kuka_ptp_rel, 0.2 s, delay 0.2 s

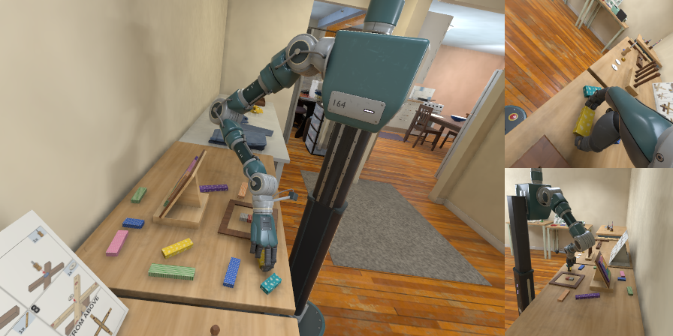R joints 7 49 -73 113 -1 -36 37, 265 -59 20, -1 -1 -100, 68 73 -1, 63, tips 15 7 124, 24 84 126, 7 86 125, -10 40 66, -22 39 59. Torso joints 905. Base. Camera 762 150 577, -76 -47 -44, -58 80 16

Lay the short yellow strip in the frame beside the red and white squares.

GRIP(53.8)
SET_thumb({thumb_x 0.0, thumb_y 3.1, thumb_z 0.0})
